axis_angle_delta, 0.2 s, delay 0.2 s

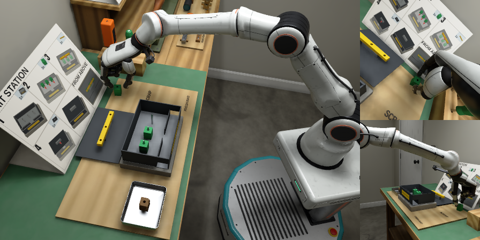R 767 -372 63, 6 0 -100, 98 -16 6, 19, tips 21 38 176, 25 95 178, 6 62 106, -14 57 94, -30 55 85. Base. Camera 740 451 852, -17 -60 -78, -98 20 6

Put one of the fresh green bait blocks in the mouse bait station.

position: -0.1 0.0 -1.4; rotation: -0.40 -0.87 -0.28 0.2; gripper: 2.0; thumb: 0.0 0.0 0.0; index: -0.1 0.1 0.0; middle: -0.1 0.0 0.0; ring: 0.0 0.0 0.0; little: 0.0 0.0 0.0
